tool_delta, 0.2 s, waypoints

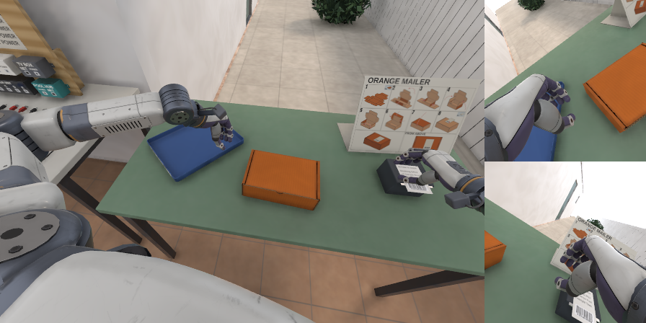R 457 447 338, -18 86 47, 1 -48 88, 29, tips 15 25 124, 21 69 125, 4 69 125, -13 70 121, -27 72 109. L -56 456 455, 22 97 -13, -40 -3 -92, 26, tips 15 -28 124, 21 -68 125, 4 -72 125, -13 -71 121, -27 -73 109. Base. Head 24 51. Camera 1409, 0 77 64, 100 0 0

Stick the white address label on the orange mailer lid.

R460485490497499500501t500498500i500502500m500502500r500502500l500501500 L501500500500499499505t499505501i500498500m500501500r500500500l500500500 B500500500 E497501
